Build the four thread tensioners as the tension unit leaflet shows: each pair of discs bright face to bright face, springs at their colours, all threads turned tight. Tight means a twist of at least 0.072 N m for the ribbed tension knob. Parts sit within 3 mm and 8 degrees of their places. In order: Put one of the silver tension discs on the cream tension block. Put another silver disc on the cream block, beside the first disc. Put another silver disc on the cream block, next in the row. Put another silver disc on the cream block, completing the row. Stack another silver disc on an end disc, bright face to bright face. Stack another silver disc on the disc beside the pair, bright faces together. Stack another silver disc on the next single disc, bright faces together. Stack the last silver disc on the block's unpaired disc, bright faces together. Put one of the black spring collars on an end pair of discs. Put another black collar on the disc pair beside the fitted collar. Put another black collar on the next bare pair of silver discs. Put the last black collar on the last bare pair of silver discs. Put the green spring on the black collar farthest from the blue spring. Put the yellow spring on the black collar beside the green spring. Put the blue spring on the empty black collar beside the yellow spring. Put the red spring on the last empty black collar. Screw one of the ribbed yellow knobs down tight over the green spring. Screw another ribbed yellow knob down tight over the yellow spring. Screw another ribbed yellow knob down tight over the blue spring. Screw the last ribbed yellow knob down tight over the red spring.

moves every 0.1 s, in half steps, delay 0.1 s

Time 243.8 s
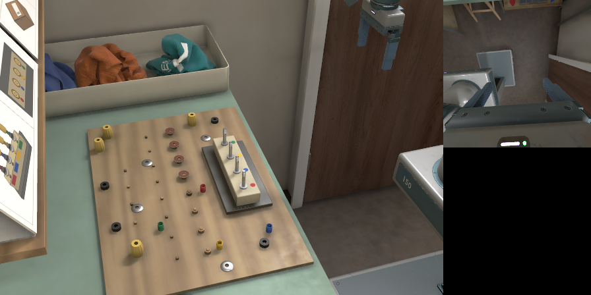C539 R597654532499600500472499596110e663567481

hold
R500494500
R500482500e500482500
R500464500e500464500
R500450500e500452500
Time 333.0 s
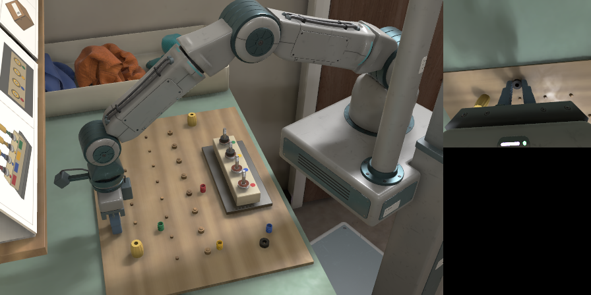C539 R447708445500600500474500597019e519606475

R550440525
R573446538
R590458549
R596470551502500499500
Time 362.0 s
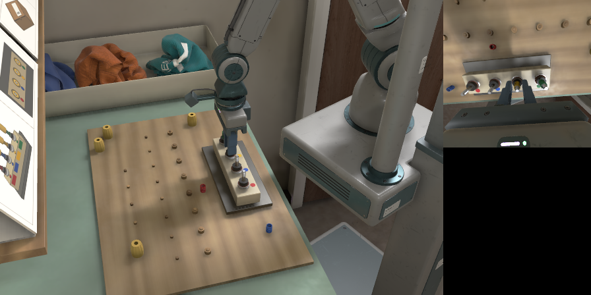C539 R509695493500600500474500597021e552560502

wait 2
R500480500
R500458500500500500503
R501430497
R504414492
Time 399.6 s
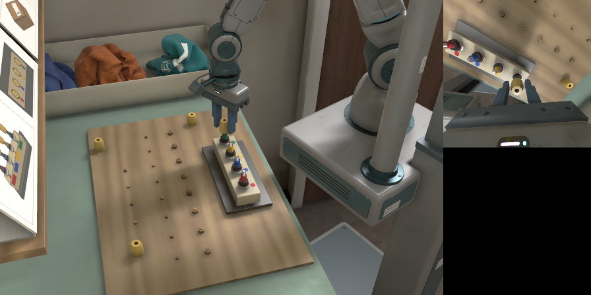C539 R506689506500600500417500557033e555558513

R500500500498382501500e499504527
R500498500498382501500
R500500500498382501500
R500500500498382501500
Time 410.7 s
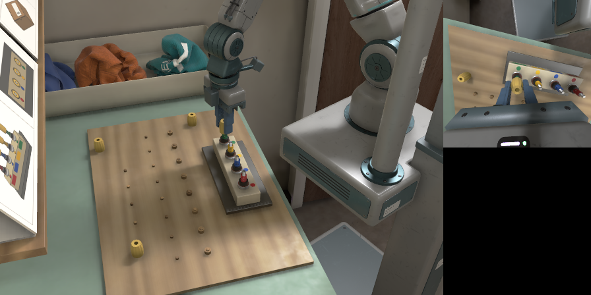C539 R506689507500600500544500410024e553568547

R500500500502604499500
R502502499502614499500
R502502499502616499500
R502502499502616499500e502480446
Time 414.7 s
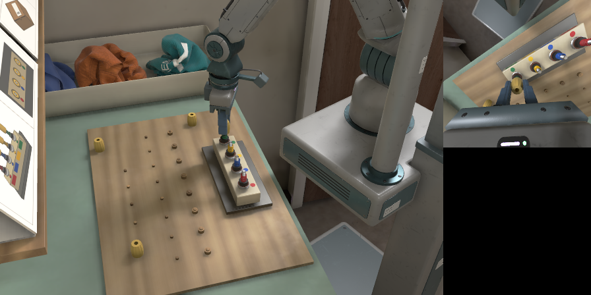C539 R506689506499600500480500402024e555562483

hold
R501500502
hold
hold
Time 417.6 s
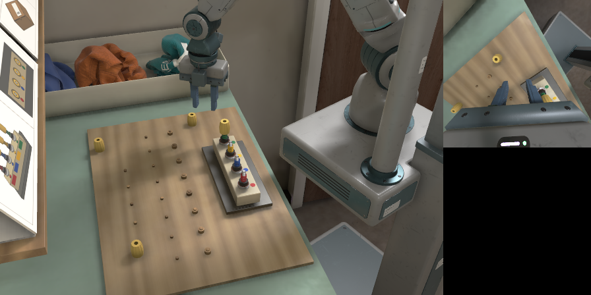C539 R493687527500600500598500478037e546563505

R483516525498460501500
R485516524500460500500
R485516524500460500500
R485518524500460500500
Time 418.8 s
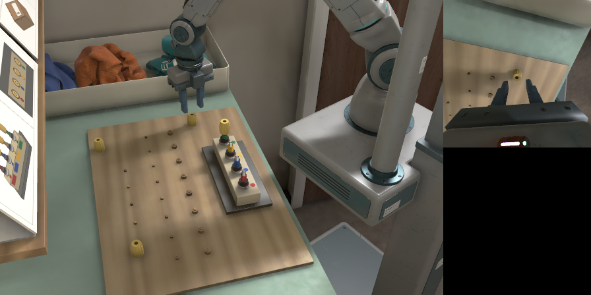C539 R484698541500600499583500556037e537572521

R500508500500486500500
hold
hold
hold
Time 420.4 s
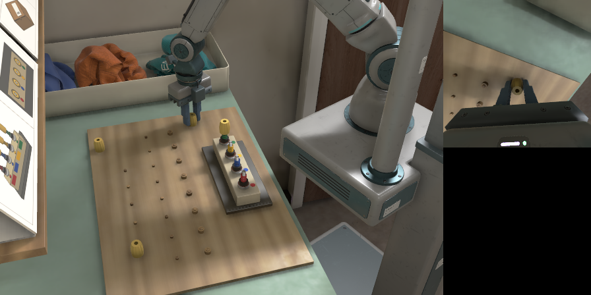C539 R484709542500600500575500566024e531579524

hold
hold
R503500501500500500504
hold
hold
R500500500
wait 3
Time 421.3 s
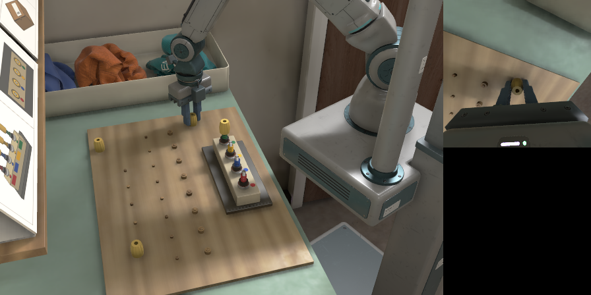C539 R484709542500600500575500566024e531579525

R500480500500494500500
R501458497500486500500
R506436487498474501500
R516430473500464500500e547452481
R525432457500460500500e552450473
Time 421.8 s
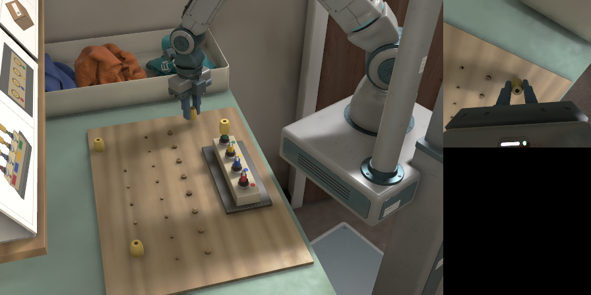C539 R484702541500600500569500573024e535574524

R530440444500460500500
R533450437500460500500
R535456434500460500500
R537458432499460498500
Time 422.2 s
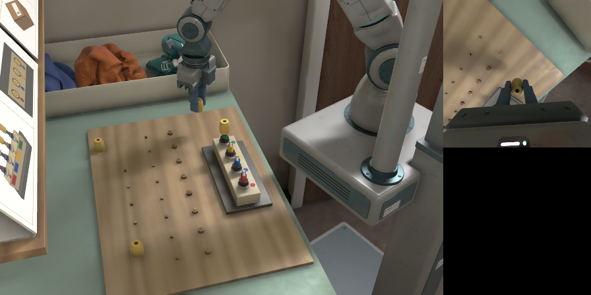C539 R491688529499600500543500590024e548562517

R538458431499460498500
R537458432499460498500
R536458431500460500500
R536458431500460500500
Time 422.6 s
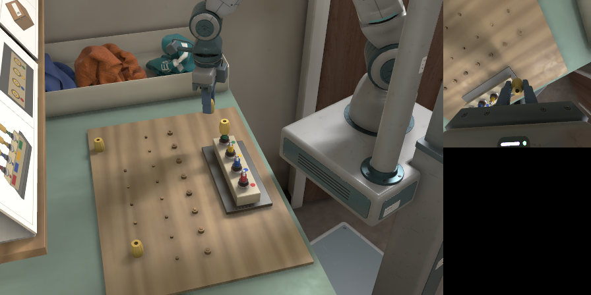C539 R498680515500600500516500599024e559556513

R536460431500460500500
R538470431499460498500
R537484432499460498500
R532514443499460498500
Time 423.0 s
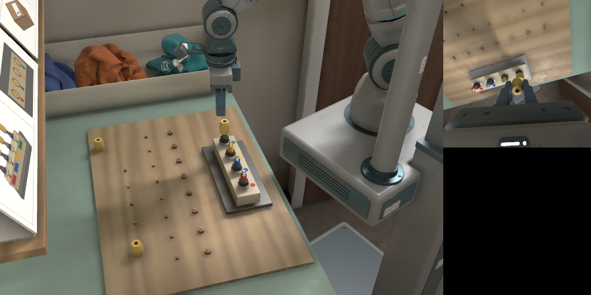C539 R506673501500600500488500599024e568552509

R522538457498460501500
R512550478498460501500
R504546492498460501500
R502534499500468500500
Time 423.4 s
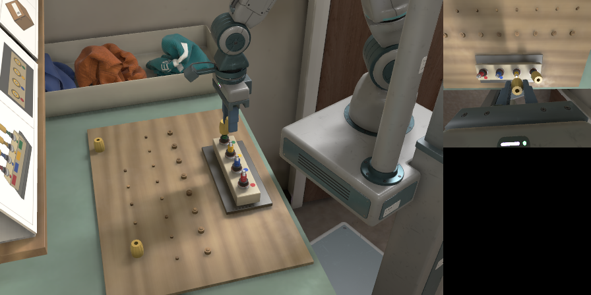C539 R509680493500600500460500592024e563554508

R500522500500478500500
R500512500500488500500
R500508500
R500506500
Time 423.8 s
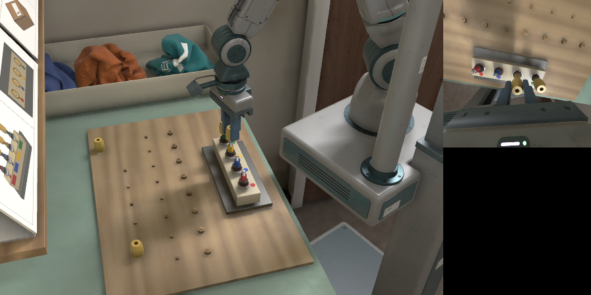C539 R510685493500600500448500585024e559556509

R500502500
hold
hold
hold
R500504500
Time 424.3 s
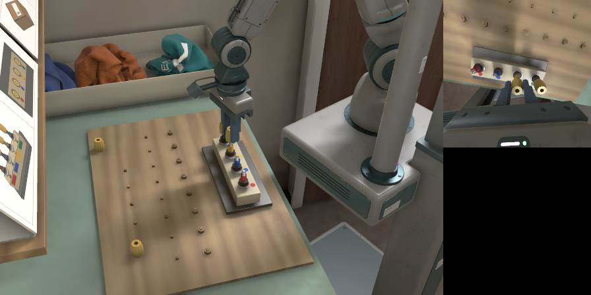C539 R509685493500600500448500585024e559556509

R500508500
R500510500
R500508500
R501508502
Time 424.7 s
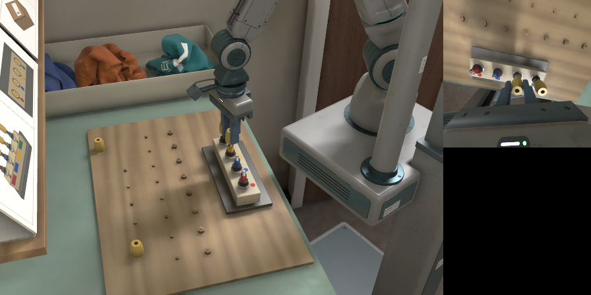C539 R509687493500600500448500585024e558556509

R501508502
hold
R500504500500504500500
R501500502500526500500
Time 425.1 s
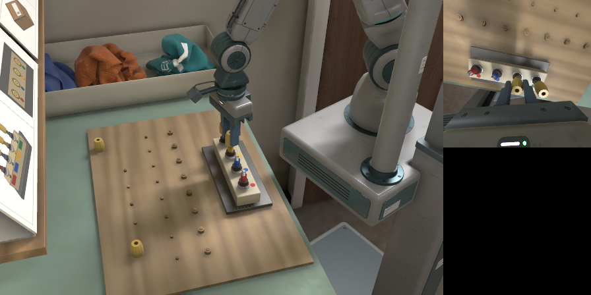C539 R509688493500600500448500586024e557557508

R501500502500556500500
R501500502502586499500
R501502502502606499500
R501502502502616499500
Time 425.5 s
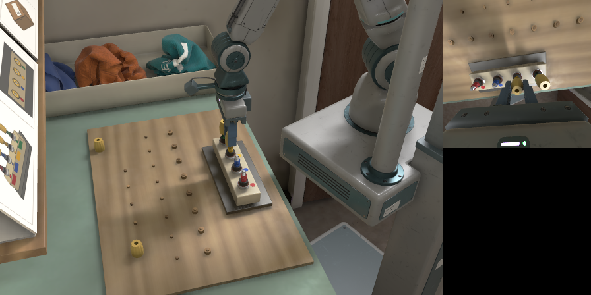C539 R509688493500600500499500600024e557557505

R501502502502618499500
R501502502502618499500
R501502502502616499500
R501502502503616498500
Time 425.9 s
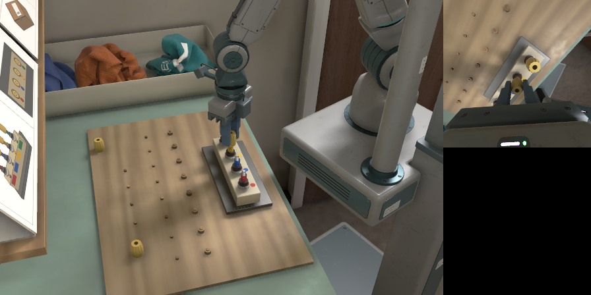C539 R509688493500600499573501569024e558557500

R501502502503618498500
R501502502503618498500
R501502502503618501500e505504461
R501502502502618499500
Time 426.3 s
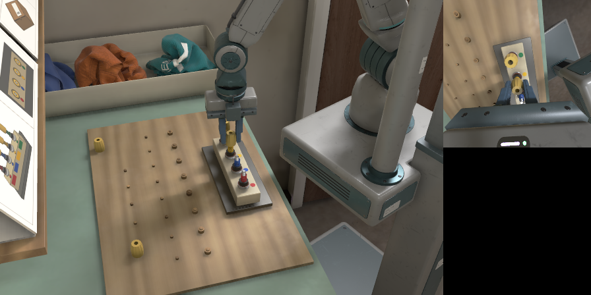C539 R509688493500600499600500504024e559557495

R501502502502618499500
R501502502502618499500
R501502502502616499500
R501502502502616499500
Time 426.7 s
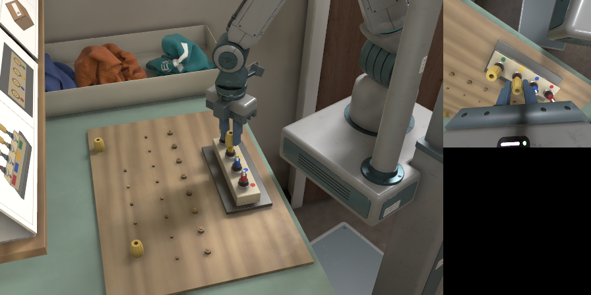C539 R510688493500600499563499422024e560558486

R501502502502616499500
R501502502503604498500
R501502502503586498500e505518446
R499502503502556499500e505518449
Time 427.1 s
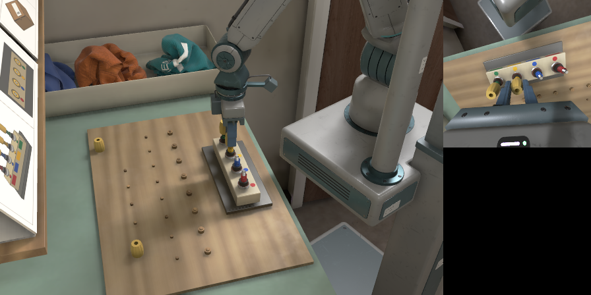C539 R510688493500600499502499400024e561559481

R499502503503530501510
R499502503503512501509
hold
hold
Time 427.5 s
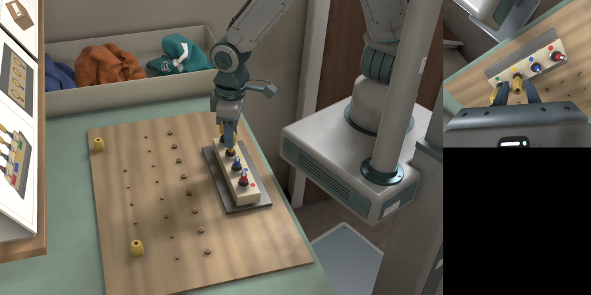C539 R510688493500600500482500402033e562562474

hold
hold
R500498500500458500500
R500498500499416498500
R500500500497390499500
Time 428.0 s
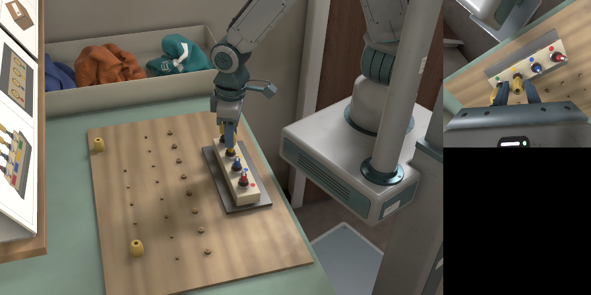C539 R510688493500600500500500400033e561561477

R500500500498384501500
R502500499498382501500
R503500501500382500500
R500500500499382498500
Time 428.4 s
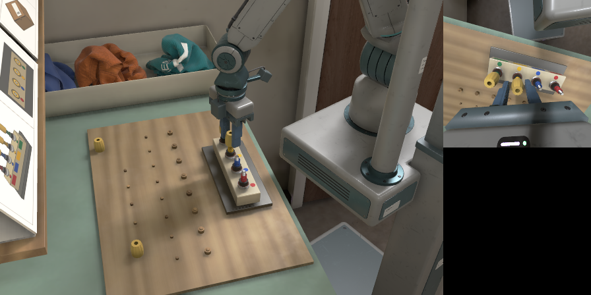C539 R510688493500600500572500431033e560559485

R500500500499382498500
R500498500497382499500
R500500500497382499500e496496527
R500500500498382501500
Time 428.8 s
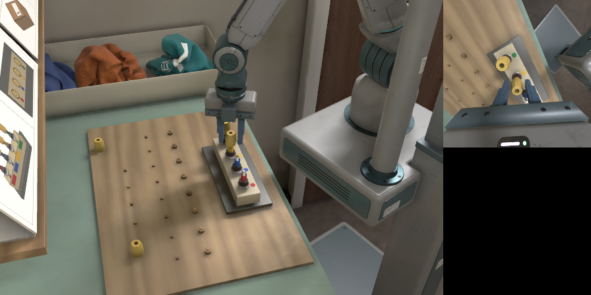C539 R510688493500600500600500506033e559558492

R500500500498382501500
R500498500498382501500
R500500500499382498500
R500500500499382498500
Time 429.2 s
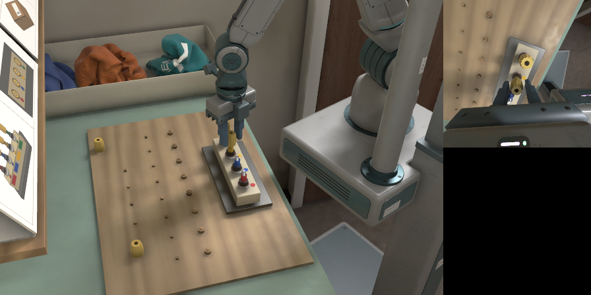C539 R510688493499600500563501578033e559557498

R500500500500384500500
R501498502498384501500
R500500500498382501500
R500500500497382499500
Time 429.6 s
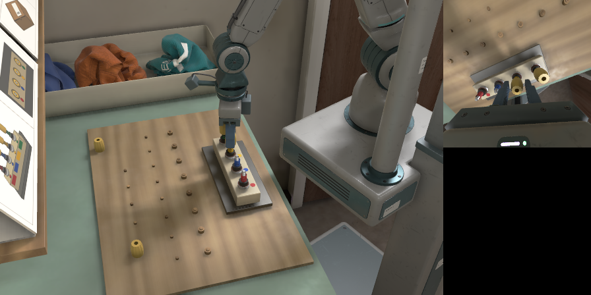C539 R510688493500600500486500599033e558557504

R500500500499382498500
R500500500500382500500
R500500500498382501500
R500500500498382501500e495502525
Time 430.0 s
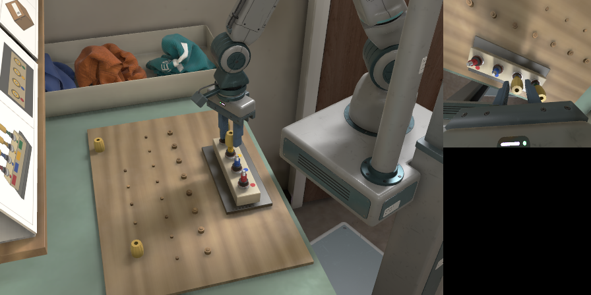C539 R509688493500600500418500557033e556557510

R501500502498382501500
R502500499498382501500
R500500500498382501500
R500498500500382500500
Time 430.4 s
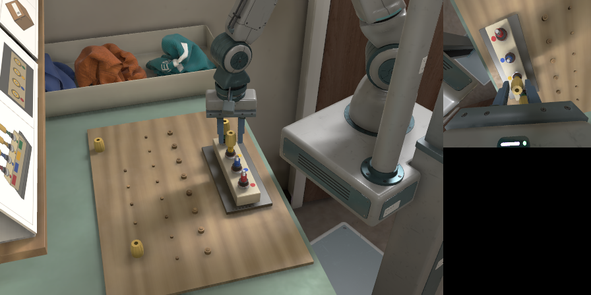C539 R510688493500600500403500478033e555558516

R500498500500382500500
R500500500498382501500
R500500500497382499500e493510536
R500500500498382501500
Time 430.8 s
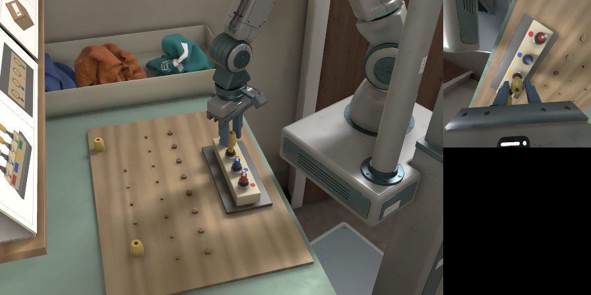C539 R509688493500600500451500413033e554560524

R500500500498382501500
R500500500498384501500
R500500500498384501500
R502500499498386501500e481538577
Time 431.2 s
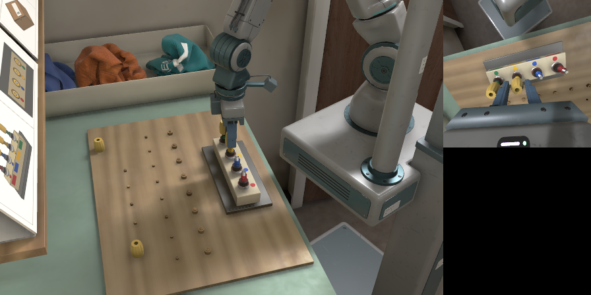C539 R509688493500600500530500405033e552563533

R503500501500398500500e475558603
R499498503500436500500
R497498499498474501500e493524536
hold
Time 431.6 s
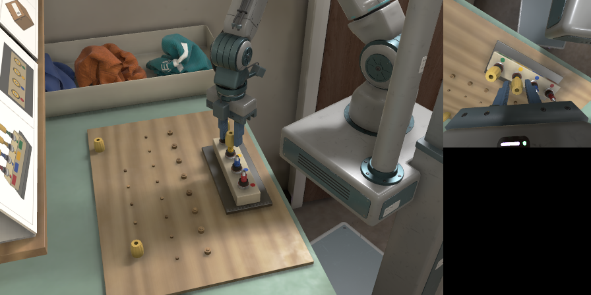C539 R510688494500600500577500436033e549571546

R500500500500502500484
hold
R500500500
R500500500500500500500
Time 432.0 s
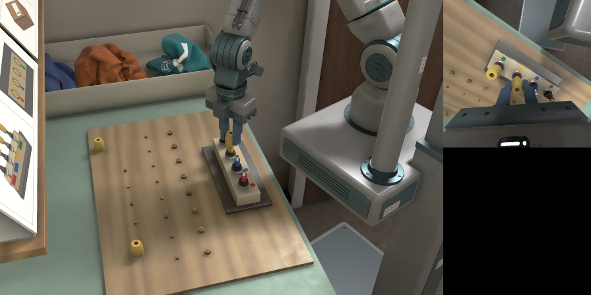C539 R510688493500600500578500437024e549571547

hold
hold
R500500500500542500504e499504506
R500500500500584500500
R500500500502610499500
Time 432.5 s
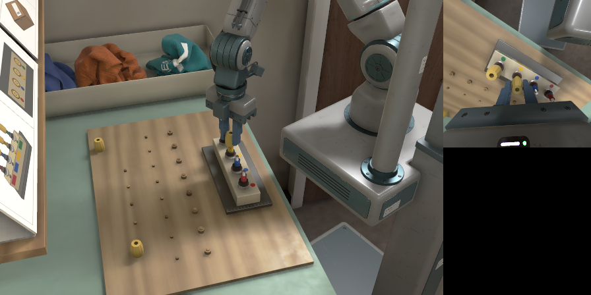C539 R510688493500600500572500431024e549572547

R500502500502614499500e513464441
R500502500502618499500
R500502500502618499500
R502502499502618499500
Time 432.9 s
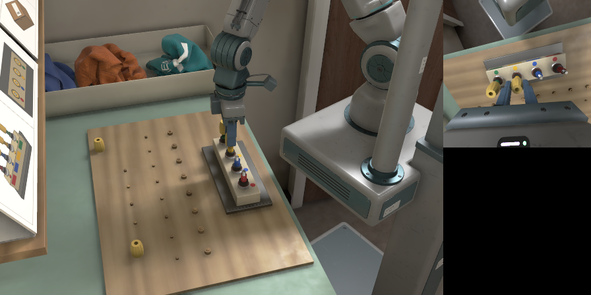C539 R509688493500600500491500400024e552565536

R502502499502620499500
R502502499502620499500
R502502499502618499500
R502502499501618497500
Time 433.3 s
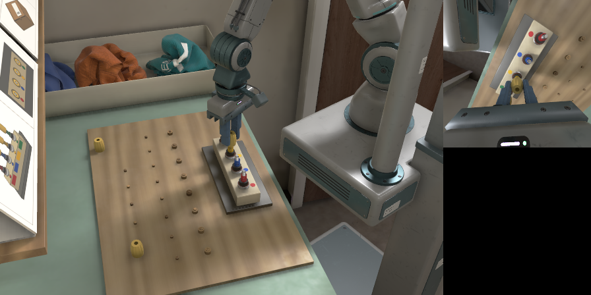C539 R509688494499600500420499440024e554561526

R502504499501618497500
R500504500502618496500
R500504500503618498500
R500504500502620499500
